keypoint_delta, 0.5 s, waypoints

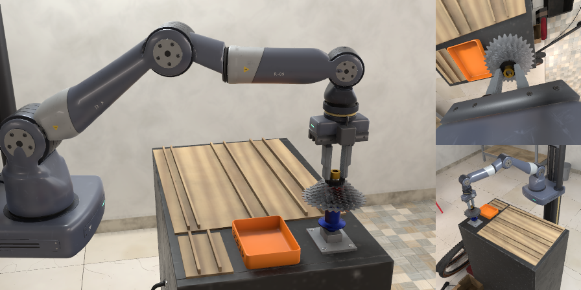R 238 458 1020, -1 100 0, 98 1 22, 28. Base. Camera 624, -1 36 93, 100 1 0

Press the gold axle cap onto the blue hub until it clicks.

R499485502503499499503499498 B500500500
